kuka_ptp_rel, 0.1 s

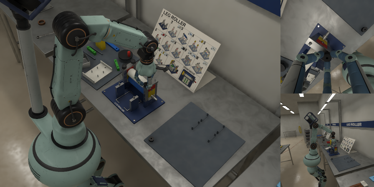R joints 10 -1 119 2 54 161, 352 -61 1043, 0 0 -100, -99 -15 0, 20, tips 0 -18 146, 16 9 146, -16 9 146. Torso joints 257. Base. Camera -294 -781 2076, 43 50 -75, 76 -65 0

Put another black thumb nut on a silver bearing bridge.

PTP_REL {A1 -0.02, A2 -0.04, A3 0.06, A4 0.08, A5 -0.08, A6 -5.98}
GRIP(22.8)
SET_thumb({thumb_x 0.0, thumb_y -2.7, thumb_z 0.6})
SET_index({index_x 3.1, index_y 1.6, index_z 0.5})
SET_middle({middle_x -2.5, middle_y 2.1, middle_z 0.5})
